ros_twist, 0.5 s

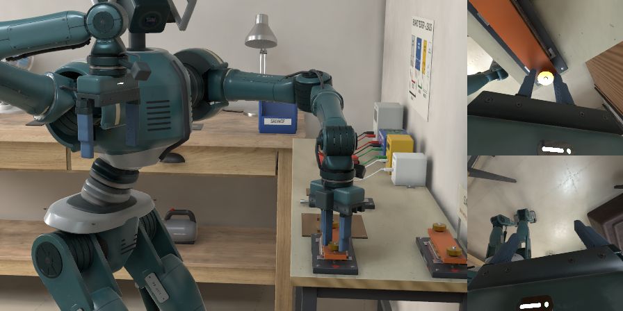R 262 -392 1096, 0 0 -100, 0 -100 0, 110. L 525 -12 858, 1 1 -100, 92 -38 0, 36. Base. Camera 1087 -1417 1362, -48 85 -21, 87 50 1

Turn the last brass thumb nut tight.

right_twist: {linear: {x: 0.000, y: 0.000, z: 0.000}, angular: {x: 0.00, y: 0.00, z: 0.00}}
right_gripper: {position: 0.110}
left_twist: {linear: {x: -0.001, y: 0.000, z: -0.001}, angular: {x: 0.00, y: 0.00, z: 0.45}}
left_gripper: {position: 0.021}
cmd_vel: {linear: {x: 0.000, y: 0.000}, angular: {z: 0.000}}
